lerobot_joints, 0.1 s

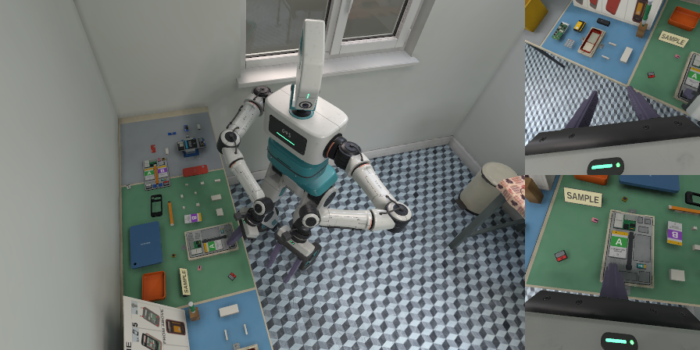R joints 89 -16 -108 64 -113 85 115, 530 77 856, 45 -25 -85, -49 -87 0, 0. L joints 95 70 -90 115 -109 75 52, 526 336 982, 50 4 -87, 7 -100 0, 70. Torso joints 347. Base. Camera 950 604 2122, -47 -42 -77, -71 71 5
{"right_j1.pos": 88.9, "right_j2.pos": -16.0, "right_j3.pos": -108.2, "right_j4.pos": 64.3, "right_j5.pos": -112.5, "right_j6.pos": 85.2, "right_j7.pos": 114.7, "right_grip.pos": 0, "left_j1.pos": 95.4, "left_j2.pos": 70.1, "left_j3.pos": -89.8, "left_j4.pos": 115.2, "left_j5.pos": -109.1, "left_j6.pos": 74.7, "left_j7.pos": 51.5, "left_grip.pos": 55, "t1.pos": 347.3, "forward.pos": 0.0, "left.pos": 0.0, "turn_left.pos": 0.0}

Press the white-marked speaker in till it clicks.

{"right_j1.pos": 90.3, "right_j2.pos": -15.1, "right_j3.pos": -106.9, "right_j4.pos": 65.7, "right_j5.pos": -111.4, "right_j6.pos": 86.0, "right_j7.pos": 114.4, "right_grip.pos": 31, "left_j1.pos": 95.6, "left_j2.pos": 70.1, "left_j3.pos": -89.7, "left_j4.pos": 115.3, "left_j5.pos": -109.0, "left_j6.pos": 74.9, "left_j7.pos": 51.5, "left_grip.pos": 55, "t1.pos": 346.9, "forward.pos": 0.0, "left.pos": 0.0, "turn_left.pos": 0.0}
